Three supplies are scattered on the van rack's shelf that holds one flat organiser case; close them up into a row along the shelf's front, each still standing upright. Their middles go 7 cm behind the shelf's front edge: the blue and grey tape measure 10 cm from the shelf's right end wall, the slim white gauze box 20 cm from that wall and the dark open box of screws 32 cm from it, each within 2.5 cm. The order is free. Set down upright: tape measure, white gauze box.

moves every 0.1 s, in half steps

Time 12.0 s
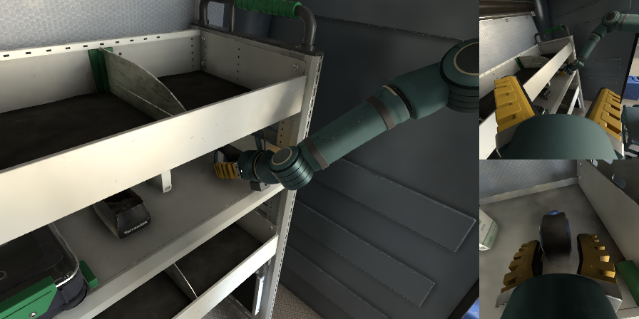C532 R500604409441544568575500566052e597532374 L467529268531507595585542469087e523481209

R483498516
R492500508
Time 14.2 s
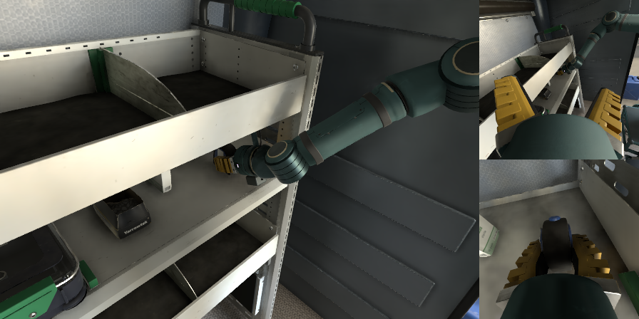C532 R498602410441544568575500566029e596532373 L467529268531507595585542469087e523481209

R523498474500496500500
R535498463500494502500
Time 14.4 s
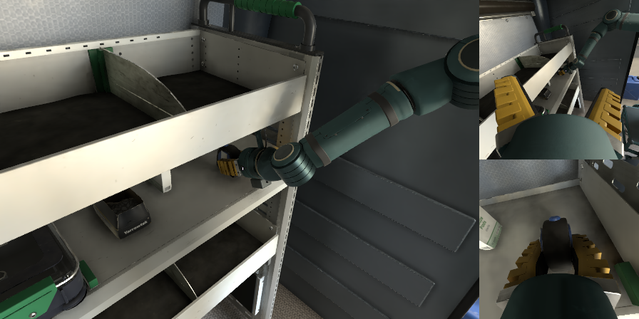C532 R502602407440544567574500567029e598531374 L467529268531507595585542469087e523481209

R539500456500492502500
R534502462500492500500
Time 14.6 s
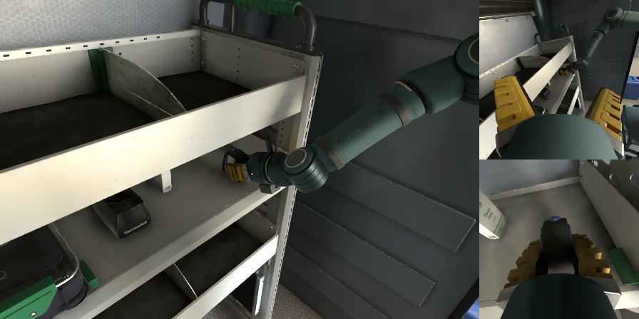C532 R506602402437544565572500569029e602529374 L467529268531507595585542469087e523481209

R526504472500494500500e516486500
R513508487
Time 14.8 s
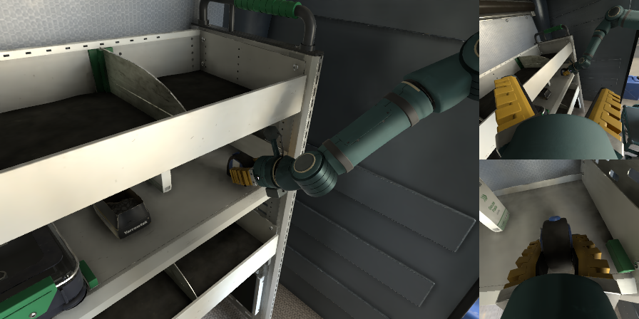C532 R508602399436544563571500571029e604528375 L467530268531507595585542469087e523482209

R505510495
R500506500
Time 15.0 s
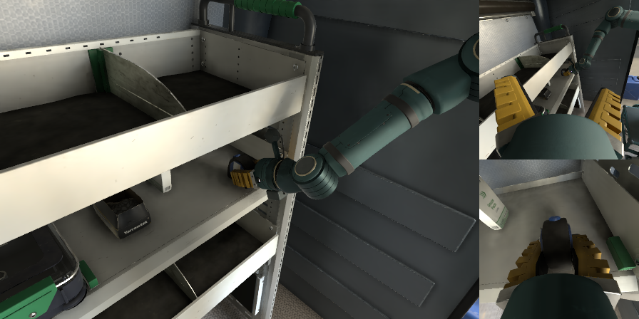C532 R508603399436543564571500571030e604528375 L467529268531507595585542469087e523482209

hold
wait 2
R500502500500500500526
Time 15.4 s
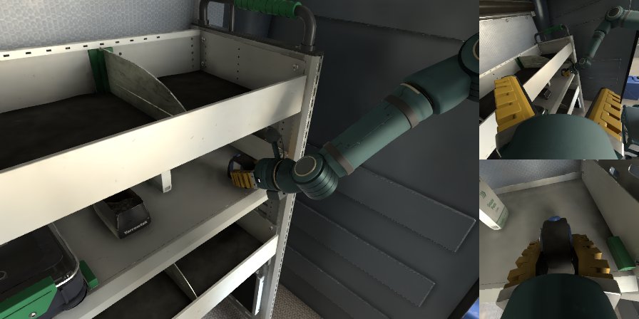C532 R508603399436543564571500571029e604528375 L467529268531507595585542469087e523482209

hold
hold
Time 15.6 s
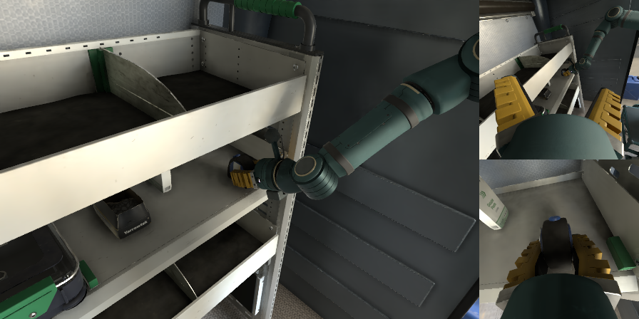C532 R508604399436543564571500571038e604528375 L467529268531507595585542469087e523482209

hold
hold
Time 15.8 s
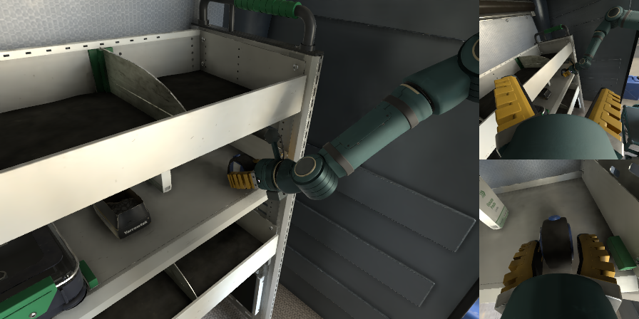C532 R508604399436543564571500571052e604528375 L467529268531507595585542469087e523482209

hold
hold
hold
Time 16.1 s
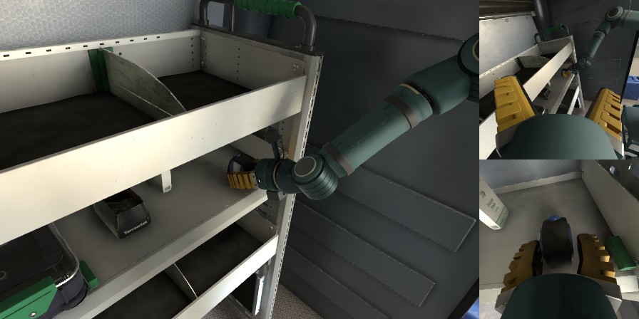C532 R508604399436543564571500571052e604528375 L467529268531507595585542469087e523482209

R517500484
R533500464500500500493
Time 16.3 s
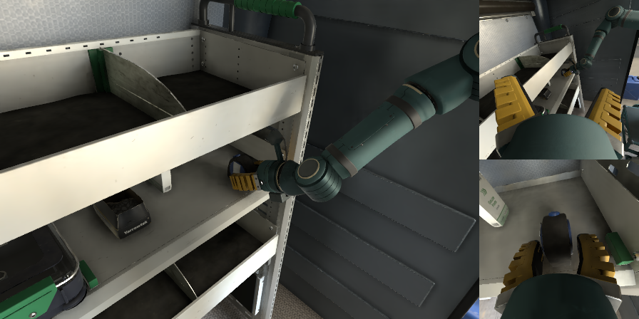C532 R511604397436544564571500571052e605528375 L467530268531507595585542469087e523482209

R540498442
R534498425
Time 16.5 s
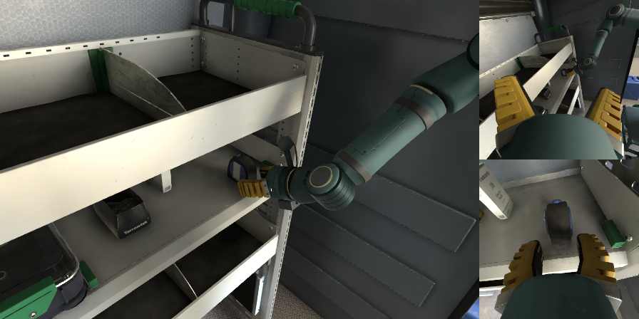C532 R515603390436543564571500571052e607526375 L467529268531507595585542469087e523482209

R505498415
R470498414502500502500
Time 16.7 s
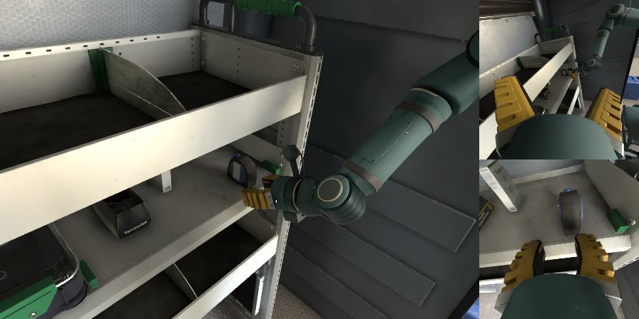C532 R514603380436543564571500571047e605525374 L468529268531507595585542469087e523482208

R443500421
R429498432
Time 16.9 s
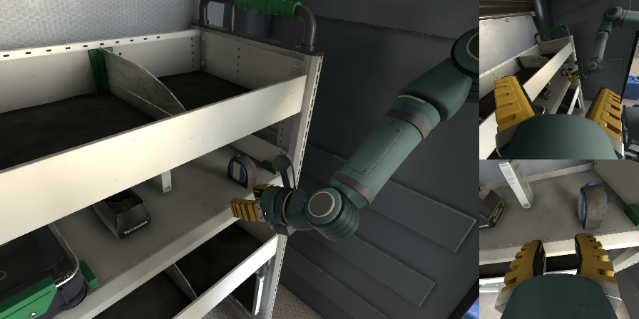C532 R508603372436542564571500571047e598527372 L467529268531507595585542469087e523482209

R419498449
R412498473500498502500
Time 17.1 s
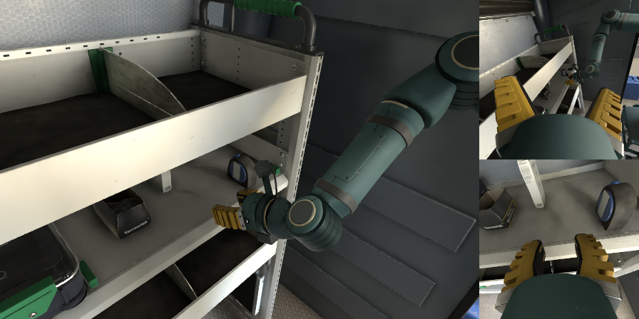C532 R499603367436542564571500571047e590530369 L467529268531507595585542469087e523482209

R409498504
R411498532
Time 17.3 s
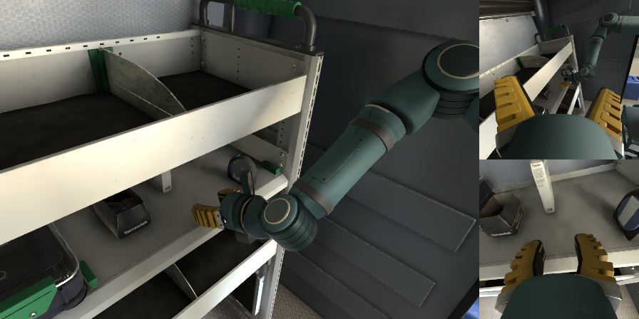C532 R489603369435542564570500571047e584533367 L467529268531507595585542469087e523482209

R415498550502500500500
R420498555
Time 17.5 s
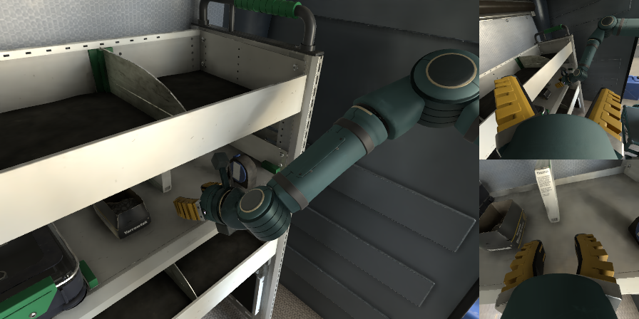C532 R479603375436541564570500571047e580536364 L467529268531507595585542469087e523482208

R433498548
R453498535500498502500
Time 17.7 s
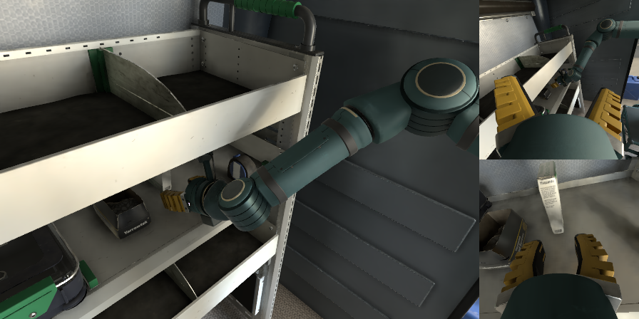C532 R473603379435541564570500571047e576539362 L467529268531507595585542469087e523482209

R474498520
hold
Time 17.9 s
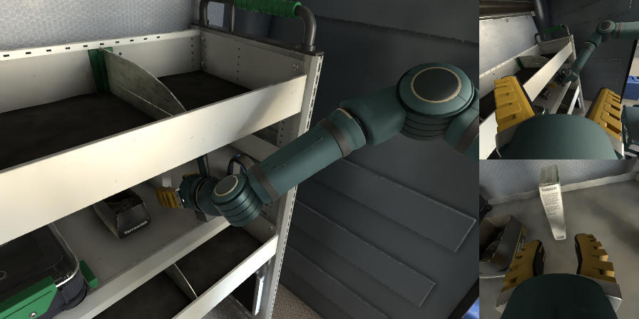C532 R471602381435541564570500571047e575540362 L467529268531507595585542469087e523482209

R500500502
hold
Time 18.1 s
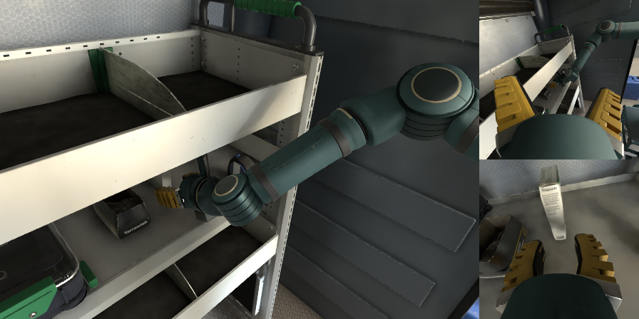C532 R471602381435541564570500572047e575540362 L467529268531507595585542469087e523482209

hold
hold
R487500513
